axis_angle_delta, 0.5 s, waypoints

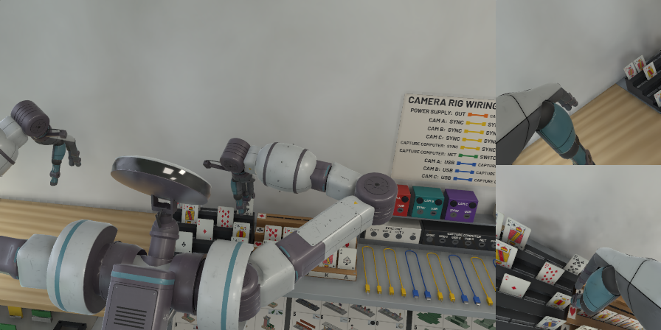R 637 -114 168, -14 -9 -99, 98 -13 -13, 3, tips 21 41 154, 24 75 155, 9 55 93. L 490 451 305, 0 0 -100, -100 0 0, 119, tips 21 14 152, 30 -130 154, 6 -130 154. Camera -953 -417 1117, 89 16 -44, 20 -98 4

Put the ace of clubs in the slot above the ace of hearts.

right position: -4.8 16.0 -3.5; rotation: 0.13 -0.96 -0.23 5.2; gripper: 0.3; thumb: 0.0 0.0 0.0; index: 0.0 -0.1 0.0; middle: 0.0 0.0 0.0
left position: 0.0 0.0 0.0
